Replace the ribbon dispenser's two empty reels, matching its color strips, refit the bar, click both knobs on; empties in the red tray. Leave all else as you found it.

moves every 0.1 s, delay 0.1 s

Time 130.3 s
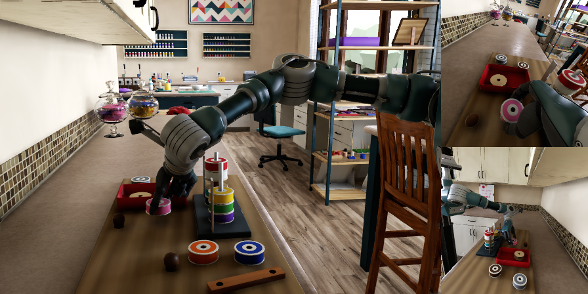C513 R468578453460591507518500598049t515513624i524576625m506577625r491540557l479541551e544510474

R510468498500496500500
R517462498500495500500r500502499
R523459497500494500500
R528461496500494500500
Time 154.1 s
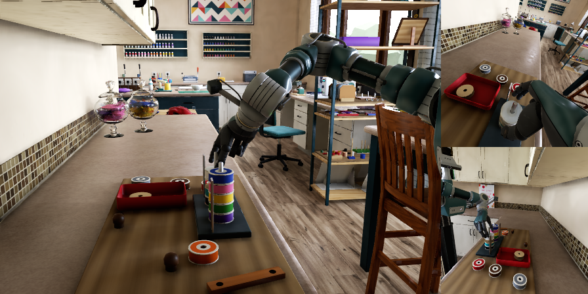C513 R499562472459591497493500600069t515504624i523589625m507589626r490541566l479539560e566498512

hold
hold
hold
hold
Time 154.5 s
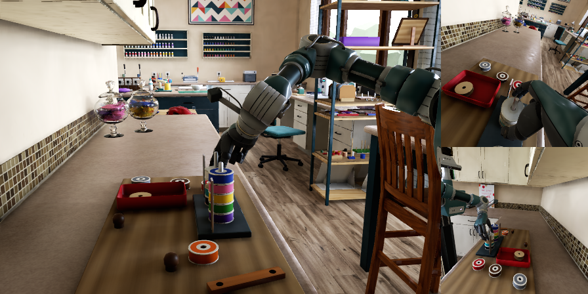C513 R499564472459591497493500600069t515504624i523589625m507589626r490541566l479539560e566497512

Rt500505500i500495500m499495500
hold
Rt500505500i500495500m500495500
Rt499505500i500495500m500495500
Rt499505500i500495500m500495500
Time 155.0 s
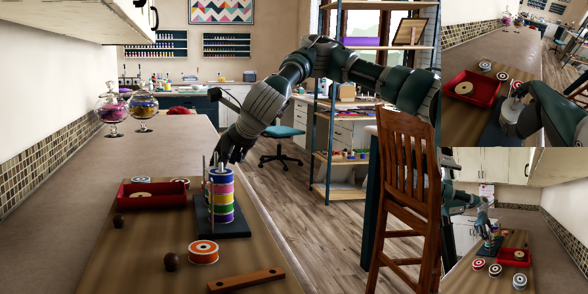C513 R499564472459591497493500600057t515510624i523582625m506583626r490541566l479539560e566497512

Ri500495500m500495500
Rt500504500i500495500m500495500
Rt501500500i500499500m500499500
Rt501505500i500498500m500498499r500500499l500500499
Rt501510499i500497499m500496498r500500497l500500497
Rt500512498i500495499m500494498
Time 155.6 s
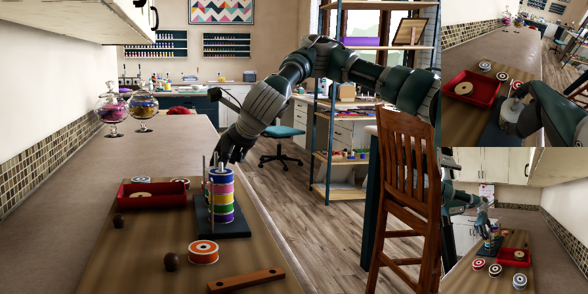C513 R499564472459591497493500600050t515514624i524578625m506579625r490541565l479539558e566497512

Rt500511499r500500497l501500497
R501493499t500511499i499493500m500493499r500500497
R501482499r500500497l501500498
R501470499r500500497l500500498
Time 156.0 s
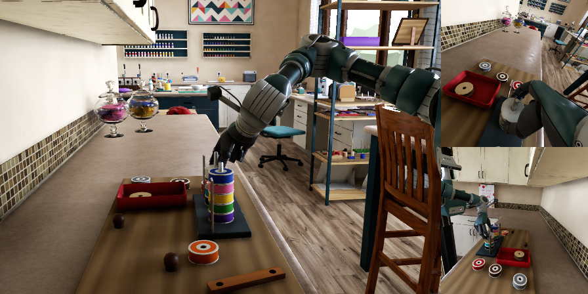C513 R499561472459591497493500600049t515514624i524578626m506579625r490541561l479539555e567496512

R501463499r500500497l500500498
R501464498
R500472498t501512499r500501497l500501498
R500483498
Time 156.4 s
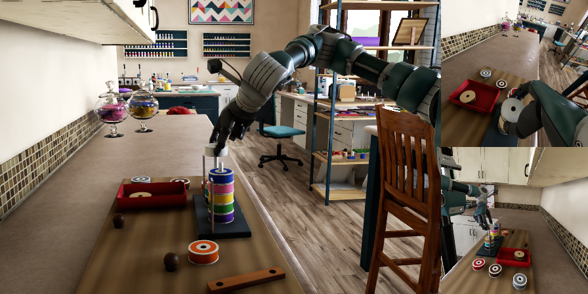C513 R500547472459591497493500600049t515514624i524577626m506579625r490541558l479540553e570490512

R500492499
R501498499r499501499l500501499
hold
hold
hold
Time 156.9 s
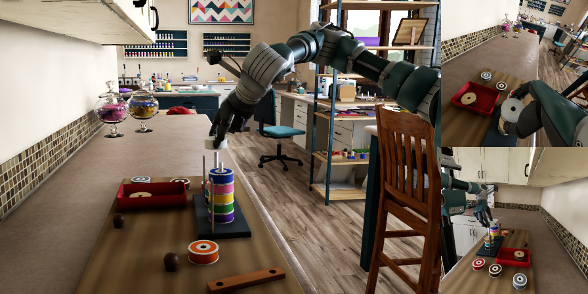C513 R499545472459591497493500600049t515514624i524577626m506579625r490542556l478541551e570489512

R492499493500501500500
R481499486500503500500
R470502479501505500500
R464505475501505500500
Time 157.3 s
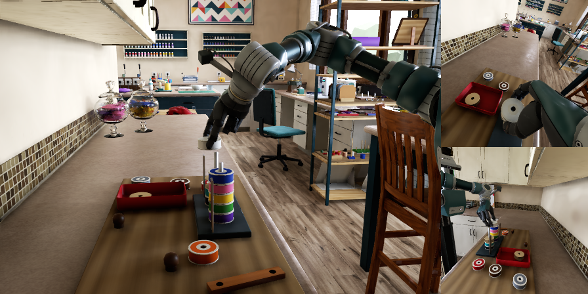C513 R492546467460591499497500600049t515514624i524577626m506579625r490542556l478541551e564490505

R462511473500505501500
R463517475500506501500
R467526478500506501500
R471533480500506501500
